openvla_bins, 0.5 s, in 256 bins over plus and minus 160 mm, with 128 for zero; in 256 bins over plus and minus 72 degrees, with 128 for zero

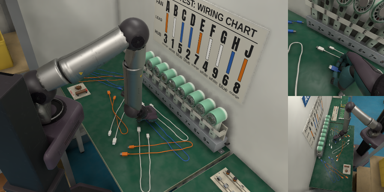R 1 117 1243, -17 58 80, 80 -39 45, 6, tips 18 31 107, 18 60 108, 6 43 74, -10 40 66, -22 39 60. Base. Camera 901, 1 -75 -66

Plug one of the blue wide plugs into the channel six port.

128 129 128 128 128 128 0 130 136 123 130 120 123 128 128 124 128 128 124 129 128 125 128 128 128
